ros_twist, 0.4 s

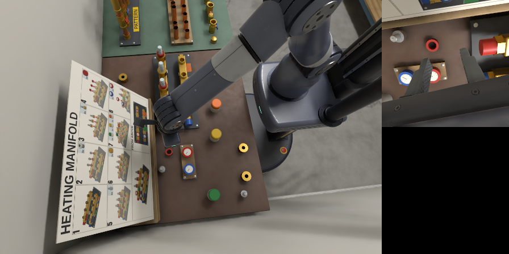R 544 174 107, 11 0 -99, 15 -99 1, 46. Base. Camera 507 369 801, -6 -31 -95, -99 12 3

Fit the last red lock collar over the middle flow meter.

twist: {linear: {x: 0.000, y: 0.069, z: -0.138}, angular: {x: 0.02, y: -0.04, z: 0.00}}
gripper: {position: 0.046}
cmd_vel: {linear: {x: 0.000, y: 0.000}, angular: {z: 0.000}}
